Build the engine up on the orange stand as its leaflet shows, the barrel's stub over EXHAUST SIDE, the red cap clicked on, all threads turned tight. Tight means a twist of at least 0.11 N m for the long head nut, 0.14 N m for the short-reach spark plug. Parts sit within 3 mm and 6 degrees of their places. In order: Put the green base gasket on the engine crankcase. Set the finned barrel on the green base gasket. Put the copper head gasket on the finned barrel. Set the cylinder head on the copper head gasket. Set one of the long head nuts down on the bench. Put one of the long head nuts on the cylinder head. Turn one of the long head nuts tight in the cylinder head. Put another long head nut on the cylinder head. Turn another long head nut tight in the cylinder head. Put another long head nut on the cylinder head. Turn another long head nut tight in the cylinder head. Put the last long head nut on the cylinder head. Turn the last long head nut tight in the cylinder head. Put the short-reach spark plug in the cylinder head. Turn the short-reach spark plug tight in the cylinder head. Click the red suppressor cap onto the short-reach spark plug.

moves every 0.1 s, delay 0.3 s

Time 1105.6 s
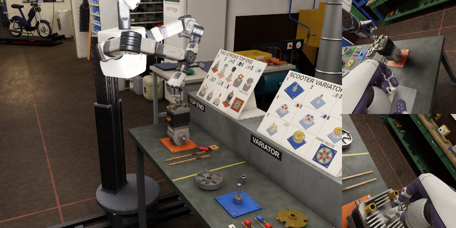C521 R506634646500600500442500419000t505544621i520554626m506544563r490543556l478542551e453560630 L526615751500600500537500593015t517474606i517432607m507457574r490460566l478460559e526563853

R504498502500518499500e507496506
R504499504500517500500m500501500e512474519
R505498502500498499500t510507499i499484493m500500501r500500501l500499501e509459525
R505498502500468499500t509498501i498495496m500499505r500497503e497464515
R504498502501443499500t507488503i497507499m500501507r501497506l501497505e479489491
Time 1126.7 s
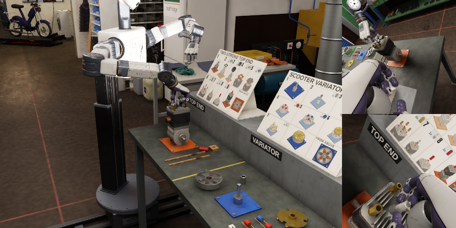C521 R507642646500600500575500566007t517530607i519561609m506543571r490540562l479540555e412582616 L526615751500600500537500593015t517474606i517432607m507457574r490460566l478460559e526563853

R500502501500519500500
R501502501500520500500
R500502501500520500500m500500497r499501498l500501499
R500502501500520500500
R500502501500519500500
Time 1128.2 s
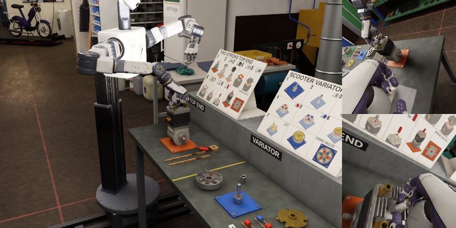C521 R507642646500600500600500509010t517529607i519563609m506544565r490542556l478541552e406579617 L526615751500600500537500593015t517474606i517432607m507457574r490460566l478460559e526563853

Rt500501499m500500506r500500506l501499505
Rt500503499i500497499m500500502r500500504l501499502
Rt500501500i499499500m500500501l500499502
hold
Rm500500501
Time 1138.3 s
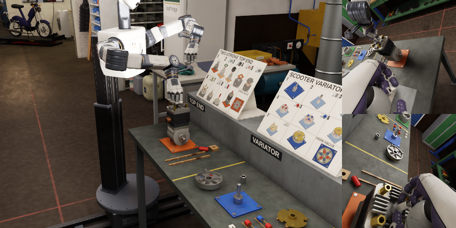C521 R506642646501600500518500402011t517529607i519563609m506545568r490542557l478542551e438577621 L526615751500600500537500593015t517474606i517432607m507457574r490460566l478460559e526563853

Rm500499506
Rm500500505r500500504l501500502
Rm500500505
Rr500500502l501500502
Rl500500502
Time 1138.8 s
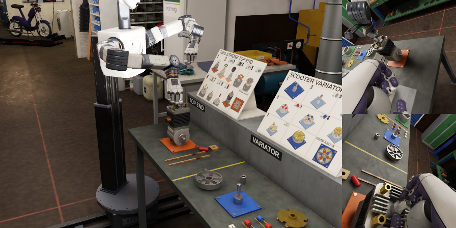C521 R506642647500600500518500402019t517524606i517571608m506543573r490540563l478540556e438577621 L526615751500600500537500593015t517474606i517432607m507457574r490460566l478460559e526563853

R502500500
R502494500
R502487500500498500500m501501501l500500501
R502487500500486500500
R502491500500471500500m500501498e473494493
R501497500500458500500m500500499e460497491
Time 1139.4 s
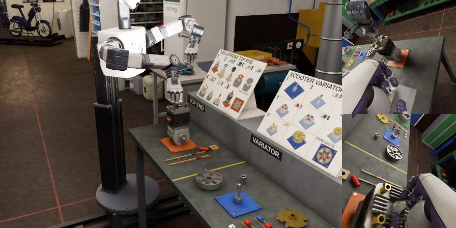C521 R506641647500600500518500402018t517524606i517571607m506543578r490540566l478539559e438576621 L526615751500600500537500593015t517474606i517432607m507457574r490460566l478460559e526563853

R501499500500450500500m500500498
R501500500500447500500
R501500500500446500500m500499498
R501500500500448500500m500499498e459503498
R501500500500451499500e469497500
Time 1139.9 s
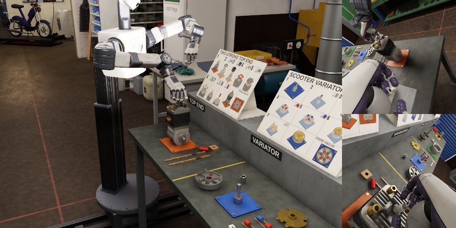C521 R507638647499600500570501428019t517524606i517571607m507544576r490540566l478539559e424575618 L526615751500600500537500593015t517474606i517432607m507457574r490460566l478460559e526563853

R501499500500454499500
R501499499501457499500m499500499
R501500499501460500500
R501501499500460500500
R501501500500459500500m500500501
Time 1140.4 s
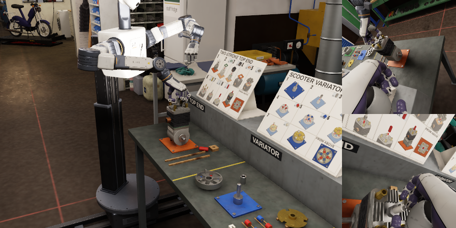C521 R507638647499600499600501503018t517524606i517571607m507543574r490540566l478539559e407576617 L526615751500600500537500593015t517474606i517432607m507457574r490460566l478460559e526563853

R501501500500463499500
R501504500501472499500
R500508500500483500500
R499512500
R499510500
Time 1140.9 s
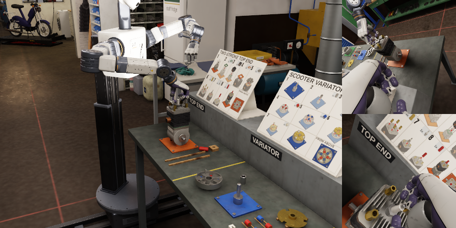C521 R508638646500600500579500562018t517524606i517571607m506543574r490540566l478539559e410578616 L526615751500600500537500593015t517474606i517432607m507457574r490460566l478460559e526563853

R500507500
Rt500505500i500495500
hold
hold
Ri500495500
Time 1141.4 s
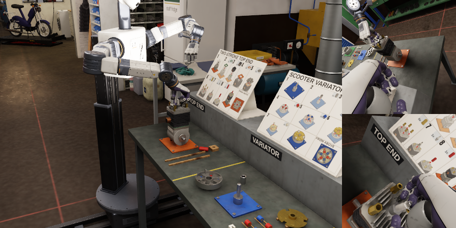C521 R507642646500600499572500569018t517524606i517570607m506543574r490540566l478539559e413579616 L526615751500600500537500593015t517474606i517432607m507457574r490460566l478460559e526563853

hold
Rt499498500i501495500
Ri501495500
R500500500i501495500
Rt498498500i500495500
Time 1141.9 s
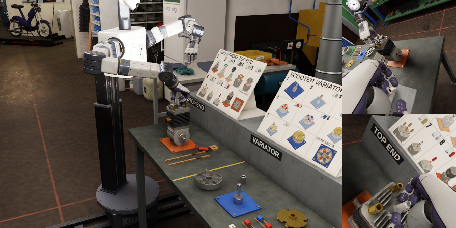C521 R507642646500600499572500569011t518528606i518563608m506543574r490540566l478539559e413580616 L526615751500600500537500593015t517474606i517432607m507457574r490460566l478460559e526563853

Rt499504499i500497498m500500499r500500499
Rt500510497i502492495m500500497r500500497l501500498
Rt501516494i503487491
Rt500516493i503485490m500500497r500500497l501500497
Rt500517492i502482489m500500497r500500497
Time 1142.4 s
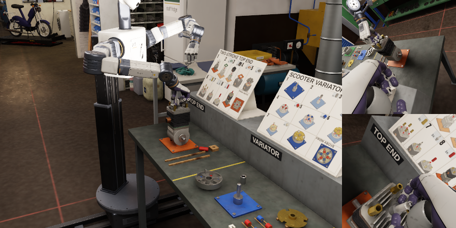C521 R508642647500600499572500569010t518527606i518560608m506543574r490540566l478539559e413580616 L526615751500600500537500593015t517474606i517432607m507457574r490460566l478460559e526563853

R500501501500503500500i502481489m500500497r500500497l500500498
R500501500501511500500i503481488m500500497r500500497l500500498
R500501500501517500500m501500497r500500497l500500498
R500502500500520500500
R501502499499521500500m500500497r500501497l500501498
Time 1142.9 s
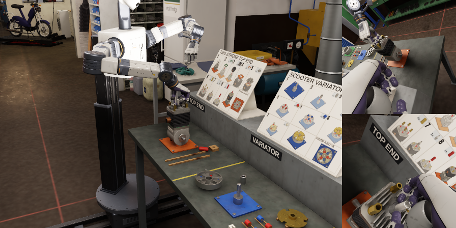C521 R507642646500600499574500567007t519530607i519561609m506544569r490540561l479540556e413579616 L526615751500600500537500593015t517474606i517432607m507457574r490460566l478460559e526563853

R501502499499522500500e491495500
R501502499500522499500
R501502498500522499500t506517491m501500497r499501499l500501498
R500502498499522499500
R500503498498523499500
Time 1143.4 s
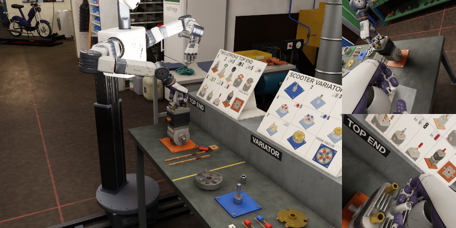C521 R507642647499600500591501541009t514529607i518561610m506545568r491541557l479541553e409578616 L526615751500600500537500593015t517474606i517432607m507457574r490460566l478460559e526563853

R500503500499518499500t508518489i504481488m500500497r500502499
hold
R499503501500504499500t505510495i502490495m500500499r500501500
Rt501500500i500499500m500500502r500499500
R500503502t500497500i499502500m500500502
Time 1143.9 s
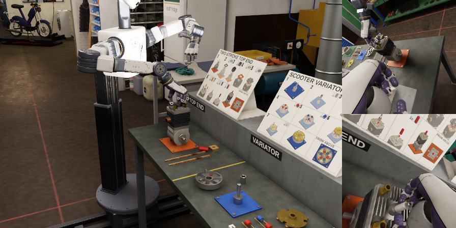C521 R507641646500600500599500511009t513529608i518561609m507545565r490542556l478541551e407578617 L526615751500600500537500593015t517474606i517432607m507457574r490460566l478460559e526562853

Rt500495500i499504500r500499500
Rt500493499i499511499m500499503r500499502l500499501
Rt502496499i499508499m500499506r500497503l500498505
Rt503499499m500501507r500499506l500499504
Rm500500509
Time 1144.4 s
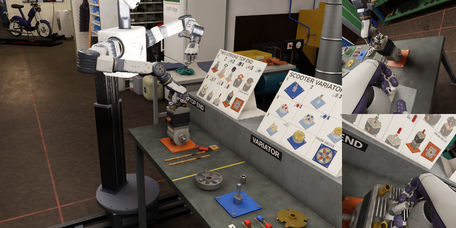C521 R507642646501600500600499509014t513525608i517564609m506545564r490542556l478541551e406578617 L526615751500600500537500593015t517474606i517432607m507457574r490460566l478460559e526562853

Rm500500509r500500503l501500502
Rt501501500m500499508r500500502
Rr500500502l500500502
Rr500500502l500500502
Rr500500502
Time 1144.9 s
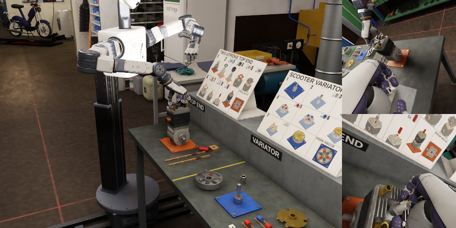C521 R507642646500600500600500509019t516523607i517570608m506544575r490540562l478540556e406578617 L526615751500600500537500593015t517474606i517432607m507457574r490460566l478460559e526562853

R500499500r500500502l500500502
R499491500e499494501
R499481501m500499501
R500474501m500500498l501499501
R500475500m500500496
R500485499
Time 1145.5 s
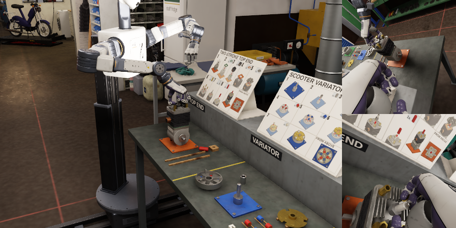C521 R507640646500600500600500509018t516524607i517570608m506543579r490540566l478540559e406577617 L526615751500600500537500593015t517474606i517432607m507457574r490460566l478460559e526562853

R500494499
Rm500500499
hold
hold
Rt501499501i500501502
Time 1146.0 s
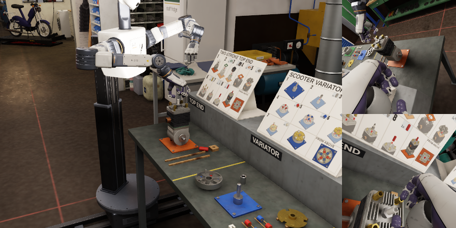C521 R507632646500600500600500509018t516524607i517570608m506543575r490540566l479539560e405575617 L526615751500600500537500593015t517474606i517432607m507457574r490460566l478460559e526563853

Rt501494508i498508510
Rt501482516i498521516
Rt501472515i499528513
Rt499472508i501522506
Rt499481501i501511501
Rt497491499i500506499
hold
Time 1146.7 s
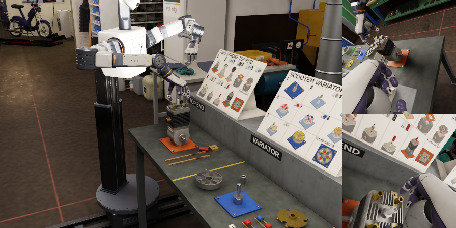C521 R507632646500600500600500509053t518502624i515596625m506543575r490540566l479539560e405575617 L526615751500600500537500593015t517474606i517432607m507457574r490460566l478460559e526563853

hold
hold
R507493490499495501500t500511501i500489501
R515487478498489502500
R526482466497482502500t500514501i500487501
R534484462496478502500t500512500i500487500
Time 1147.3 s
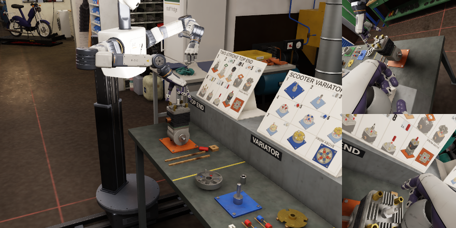C521 R507632646500600500600500509071t515488623i515605624m506543575r490540566l479539560e405575617 L526615751500600500537500593015t517474606i517432607m507457574r490460566l478460559e526563853

R541494464495475502500t500513500i500487500
R543508470494473502500t500513500i500488500e554502505
R535530481494472502500t500512500i500488500e550509507
R525546490494472501500t500510500i500489500
R514558497494474500500t500509500i500495500
